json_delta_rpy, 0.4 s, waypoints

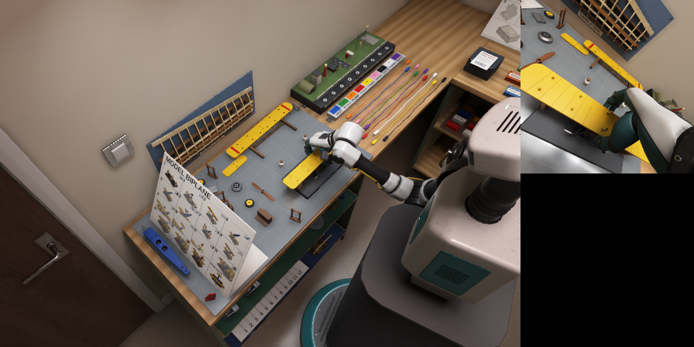R 437 -313 949, -1 -1 -100, 96 -26 -1, 56, tips 15 11 124, 24 82 125, 6 82 125, -10 43 56, -22 41 51. Base. Camera 176 503 2071, 30 -48 -82, -87 -49 -4

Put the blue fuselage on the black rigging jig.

{"arm": {"position": {"x": -0.1, "y": 0.0, "z": -0.2}, "grip": 0.64, "thumb": {"thumb_x": 0.0, "thumb_y": -3.0, "thumb_z": 0.0}, "index": {"index_x": 0.0, "index_y": 2.4, "index_z": -0.2}, "middle": {"middle_x": 0.0, "middle_y": 2.3, "middle_z": -0.1}, "ring": {"ring_x": 0.0, "ring_y": -2.0, "ring_z": 6.0}, "little": {"little_x": 0.0, "little_y": -1.0, "little_z": 3.0}}, "base": {"forward": 0.1, "left": 0.0, "turn_left": 0.0}}
